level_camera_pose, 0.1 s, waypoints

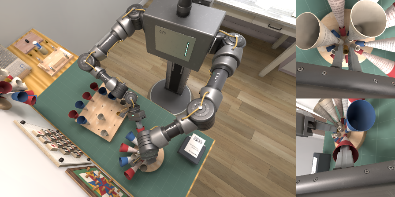R -101 830 153, 24 51 -83, -75 64 17, 0. L -62 843 24, -8 100 -5, -41 1 91, 14. Base. Camera 925, -6 91 40, 100 7 0
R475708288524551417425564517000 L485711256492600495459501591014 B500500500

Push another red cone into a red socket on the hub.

R474707290524550417425564517000 L484711256491599495460501592024
